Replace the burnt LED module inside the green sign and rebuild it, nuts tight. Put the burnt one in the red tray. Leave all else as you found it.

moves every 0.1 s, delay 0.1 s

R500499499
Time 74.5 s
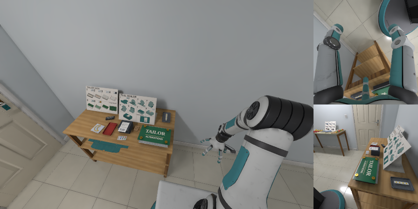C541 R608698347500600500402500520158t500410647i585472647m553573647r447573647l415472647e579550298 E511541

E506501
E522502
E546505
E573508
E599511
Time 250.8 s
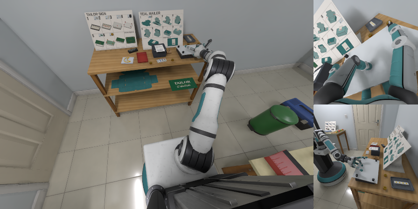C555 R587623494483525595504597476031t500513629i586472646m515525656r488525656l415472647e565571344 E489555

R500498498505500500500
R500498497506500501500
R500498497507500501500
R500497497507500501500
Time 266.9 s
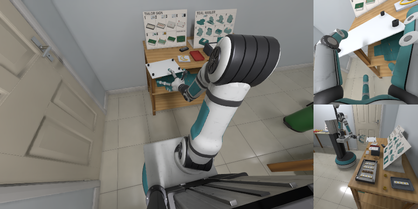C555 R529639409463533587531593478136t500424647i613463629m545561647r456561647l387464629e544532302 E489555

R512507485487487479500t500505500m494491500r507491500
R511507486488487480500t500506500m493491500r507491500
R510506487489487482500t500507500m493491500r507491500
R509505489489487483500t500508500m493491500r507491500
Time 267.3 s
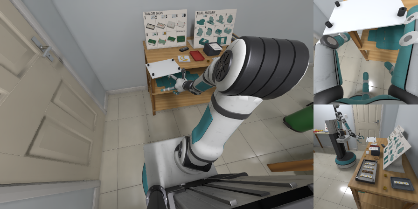C555 R535644401463563568566569471110t500432647i613463629m536550647r465549647l387464629e543529292 E489555

R509506489489487484500t500508500m493491500r507491500
R508506489490487485500t500509500m493491500r507491500
R508506489490487485500t500508500m493490500r507490500
R508506489489487485500t500509500m493490500r507490500
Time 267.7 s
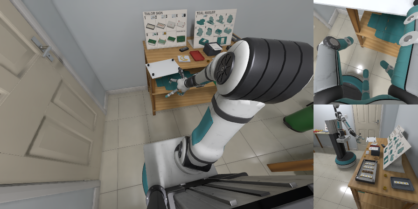C555 R539647396469580551585548477085t500443647i613463629m528539647r473538647l387464629e543528291 E489555

R508506488488485484500t500509500m493490500r507490500
R509507487487483483500t500510500m493491500r507491500
R510508486485482483500t500511500m493491500r507491500
R511509485482480482500t500511499m496495499r503495499
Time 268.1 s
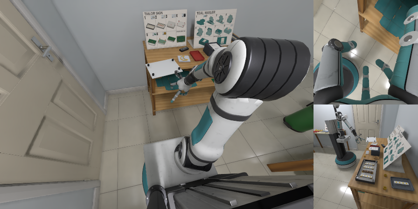C555 R543651390480594529597523492059t500455647i613463629m520527647r481527647l387464629e542529294 E489555

R511509485481479482500t500511499m497495499r503496499
R509507489485483486500t500511500
R506504493490489492500t500508500m500499500r499500500
R503502496495495496500t500509497i498501502m494492497r506492497l502500501
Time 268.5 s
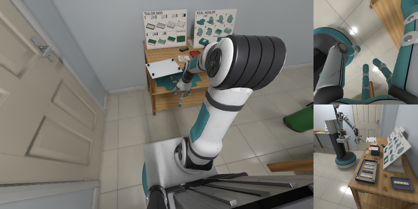C555 R547654385498600503599501516041t500469647i613463629m516522646r484522646l387464629e542531301 E489555

Rt500501500i501500500m499499501r500499501l501500500
R500499498t500501500m500501500r500501500l500500499
Rt500510496i497501502m496494497r504495497l502500502
Rt500501501i499500500m501501501r499501501l499500499
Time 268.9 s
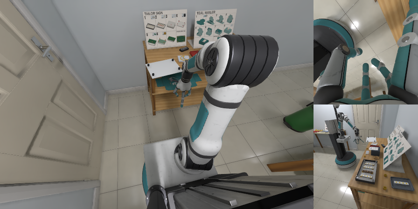C555 R548655384500600500598500519035t500472646i613463629m514520646r486520646l389464630e541531302 E489555

R501496499t500501500m499498500r501498500l499500500e500497501
R501490499t500496503m503504502r497504502e500491501
R500484500t500498501i504499496e500485501
R500480500e500481500
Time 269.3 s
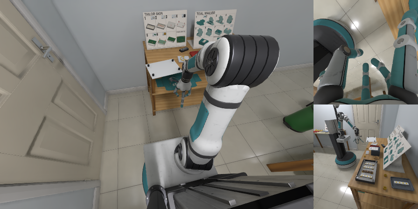C555 R548654384500600500598500519031t500476646i608465633m513518646r486519646l387463629e541531302 E489555

R500476499e500479498
R501474499e500479497
R501476499i504499496e500480499
R501479499e500480500
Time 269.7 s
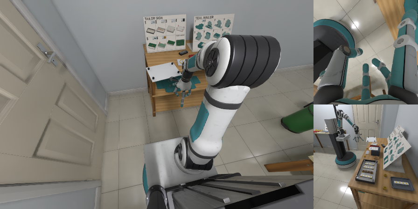C555 R548653384500600500598500519036t500474647i608465634m515521647r485521646l387464629e541530301 E489555

R500479500e500480501
R500478500e500480500
R501480499i504498496e500480501
R501480499e500480501
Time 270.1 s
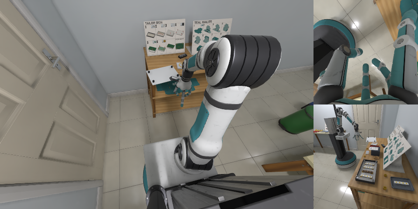C555 R548653384500600500598500519036t500474647i608465634m515521647r485521646l387464629e541531301 E489555

R501479499e500480500
R500479499e500480500
R500480499e500480501
R500479499i504499496e500480501
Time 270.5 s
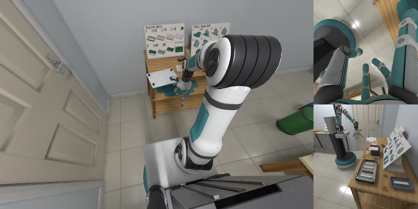C555 R548653384500600500598500519036t500474647i609464633m515521647r485521646l387464629e541530301 E489555

R501478499e500480500
R501479499e500480501
R501479499e500480501
R501480499e500480501
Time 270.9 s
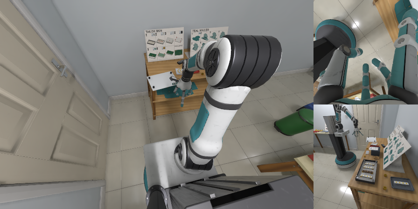C555 R548653384500600500598500519036t500474647i609465633m515521647r485521646l387464629e541531301 E489555

R500483500e500481503
R500488499e500484505
R501494499
R501498499
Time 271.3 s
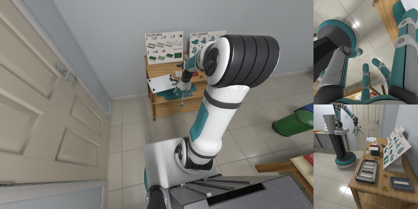C555 R548655384500600500598500519036t500474647i609465633m515521647r485521646l387464629e541531302 E489555

hold
hold
hold
hold
B501498500
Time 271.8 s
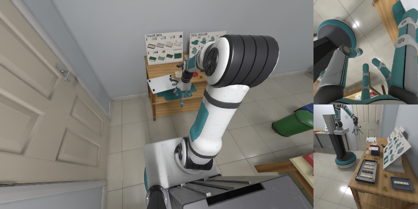C555 R548655384500600500598500519036t500474647i609465633m515521647r485521646l387464629e541531302 E489555

B503494500
B505489500
B508484500
B510479500
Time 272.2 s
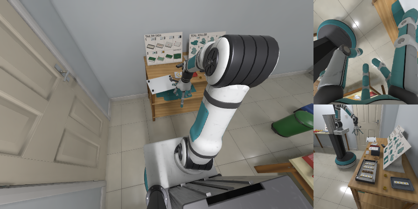C555 R548654384501600500598500519036t500474647i609465633m515521647r485521646l387464629e541531302 E489555

B513475501
B515470501
B517466500
B519461500
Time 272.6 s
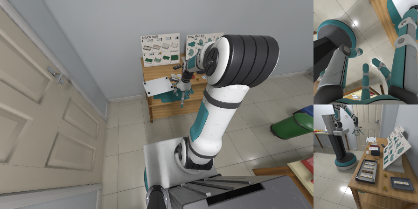C555 R548654384500600500598500519036t500474647i609465633m515521647r485521646l387464629e542531302 E489555

B521457501
B523454501
B524451501
B526447501
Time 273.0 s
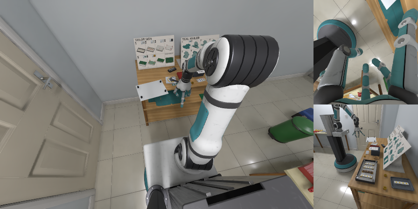C555 R548654384500600500598500519036t500474647i609465633m515521647r485521646l387464629e542531302 E489555

B528444501
B529442500
B530440500
B531438501
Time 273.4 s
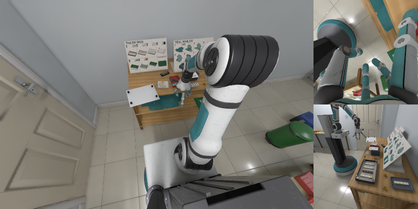C555 R548654384500600500598500519036t500474647i609465633m515521647r485521646l387464629e539531300 E489555

B531436501
B532434501
B533434501
B533434501
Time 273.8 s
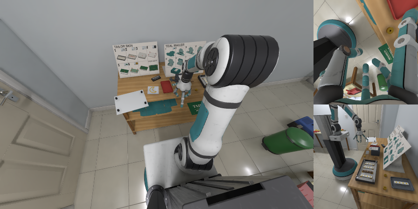C555 R548654384500600500598500519036t500474647i609465633m515521647r485521646l387464629e541531302 E489555

B533434501
B532433501
B532434501
B532435501
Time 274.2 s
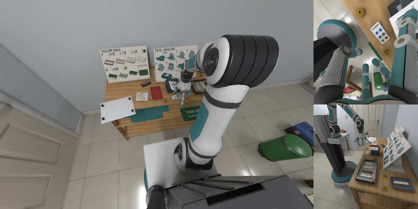C555 R548655384500600500598500519036t500474647i609465633m515521647r485521646l387464629e541531302 E489555

B531437501
B530439501
B529441501
B528443501
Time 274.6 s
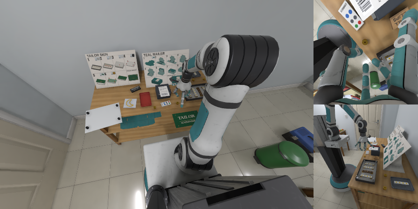C555 R548655384500600500598500519036t500474647i609465633m515521647r485521646l387464629e538531300 E489555

B527446501
B526449501
B524453500
B522456500
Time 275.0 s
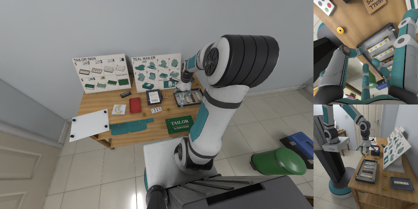C555 R548655384500600500598500519036t500474647i609465633m515521647r485521646l387464629e541532302 E489555

B519460501
B517464501
B516468500
B514473500
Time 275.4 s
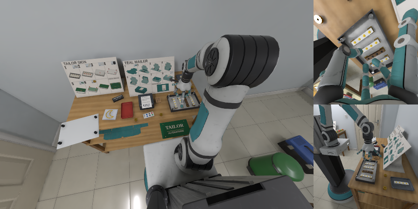C555 R548654384500600500598500519036t500474647i609465633m515521647r485521646l387464629e540531301 E489555

B511478500
B508482500
B506487500
B504492501
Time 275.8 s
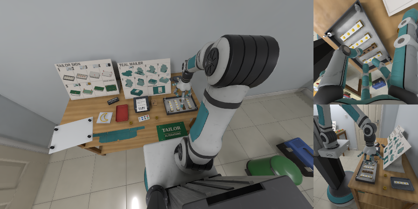C555 R547655384500600500598500519036t500474647i609465633m515521647r485521646l387464629e541531302 E489555

hold
hold
hold
R503504497
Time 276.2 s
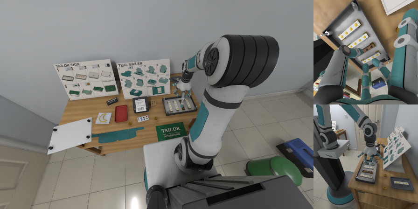C555 R548654384500600500598500519036t500474647i609465633m515521647r485521646l387464629e542531302 E489555

R507509495
R512516492500501500500
R514521491
R512518491
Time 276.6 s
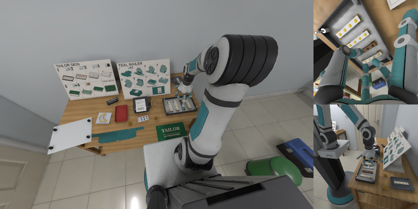C555 R552661381500600500598500518036t500474647i609465633m515521647r485521646l387464629e543532304 E489555

R508512493500501500500
R504505496
hold
hold
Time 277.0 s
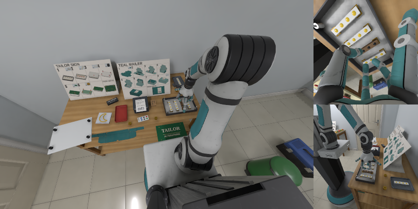C555 R554665379500600500599500517036t500474647i609465633m515521647r485521646l387464629e544533305 E489555

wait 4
R501506500
R502513500501500501500
R502522500
R502527500
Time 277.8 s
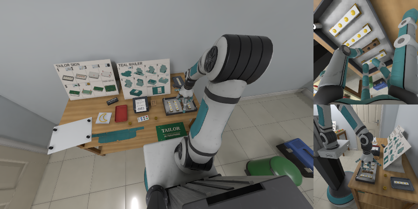C555 R554669380500600500599500517036t500474647i609465633m515521647r485521646l387464629e545534309 E489555

R501524500
R501516500
R500510499
R500507499
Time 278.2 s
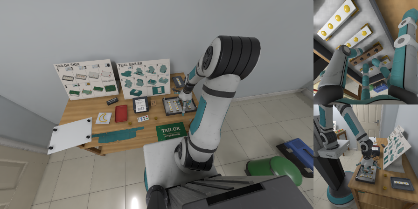C555 R554678380499600500599501517036t500474647i609465633m515521647r485521646l387464629e545537314 E489555

R500504499
hold
hold
Rt500502500m499499500r501499500
Rt500505500m497496500r503496500
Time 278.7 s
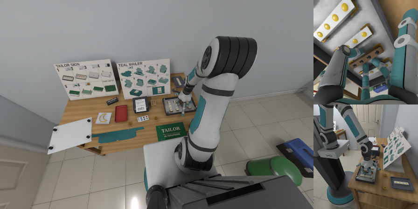C555 R554680380500600500599500517035t500474647i609465633m515521647r485521646l387464629e546538316 E489555

Rt500505500
Rt500505500m497496500r503496500
Rt500505500m497496500r503496500
Rt500505500m497496500r503496500
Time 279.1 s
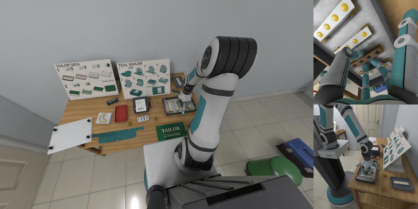C555 R554680380500600500599500517024t500481647i609465633m512516647r488516647l387464629e546538316 E489555

R501499499t500505500m497496500r503496500
Rt500501500r503496500
Rt500502499m499498499r501498499
Rt500506496i502499498m497496497r502497497l501500501
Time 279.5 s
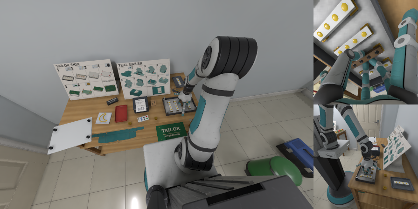C555 R555680380500600500599500517019t500482647i609465633m510514648r490514647l387464629e546538316 E489555

Rt500510495i499500501m496494496r504495496l505501504
R500499499t500510495i496501503m496493496r504494496l508502506
R500494499i495502504m496493496l506502505
R501487499i494502504l506502505
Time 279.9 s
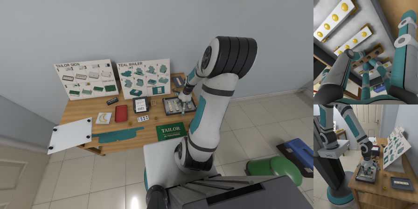C555 R554679380500600500599500517017t500484646i606465635m509514647r491514646l394465635e546538316 E489555

R501476499i494502504l506502504
R500468499i494502504r503493497l506502504
R500470499i494502504l506502504
R500477500i493502504l507502504
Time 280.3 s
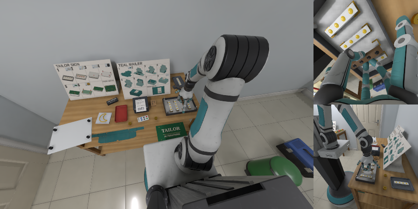C555 R554667380500600501599500517017t500484646i598468641m509514647r491514646l401468640e544534307 E489555

R501481500500501500500
R500481499i496501502m497492496l506502503
R494482498500502500500i496501502l505502503
R486484496
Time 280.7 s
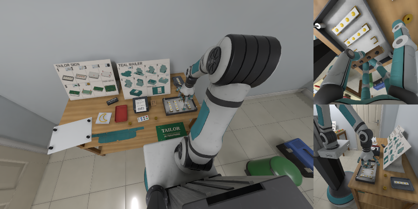C555 R554660380500600501599500516017t500484647i593470643m509513647r491514646l407470643e544532303 E489555

R474490494500502500500
R463496492500503500500i498501501
R452499490500503500500
R445500489500503501500
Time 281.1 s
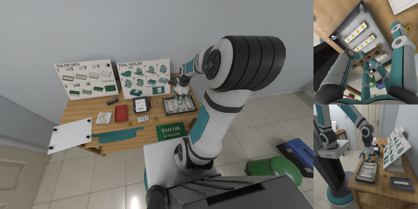C555 R538657377500600501599499511017t500484647i590471645m509513647r491513646l410471645e539530297 E489555

R442500488500504501500
R442499488500504501500
R442499488500503501500
R442499488499503501500
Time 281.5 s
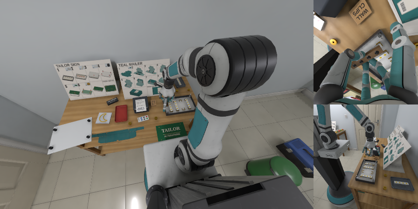C555 R513657372501600501600499506017t500484647i589471645m509513647r491513646l410471645e533530296 E489555

R441499489499504501500
R441499489500504501500
R442500488500503501500
R442499488500503502500
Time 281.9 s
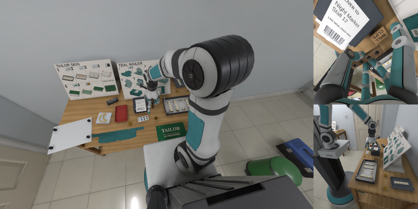C555 R487657367501600501600499501017t500484647i589471645m509513647r491513646l410471645e526531297 E489555

R442499489500504502500
R442499489500504501500
R442499489500503501500
R442499488500503501500m498492496r502493496
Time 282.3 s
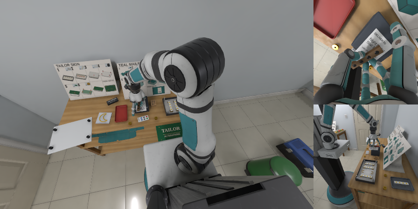C555 R461657363500600501600500495017t500484647i589471645m509513647r491513646l410471645e516534300 E489555

R442499488500504501500
R444500489500504501500
R453500491500503501500
R464502493500502501500
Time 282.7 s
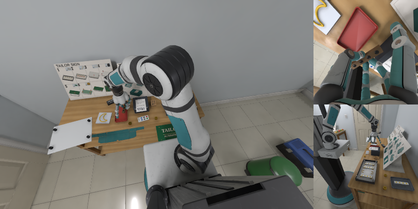C555 R437657358501600501599499490017t500484647i589471645m510513646r491513646l410471645e504540303 E489555

R477511495500502501500
R487520497500502501500
R495522498
R499518499500501501500
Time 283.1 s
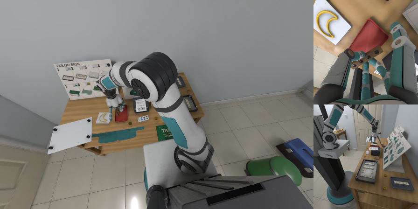C555 R430665357500600501599500487017t500484647i589471645m510513646r491513646l410471645e497545305 E489555

R502510499
R502503499
hold
Rr501493497
hold
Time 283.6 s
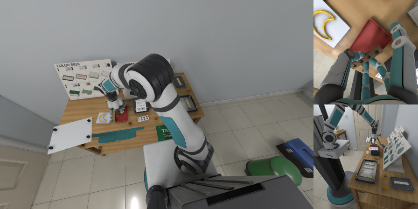C555 R430668357500600501599500487017t500484647i589471645m510513646r491513646l410471645e496545306 E489555

hold
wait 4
R502499500
hold
hold
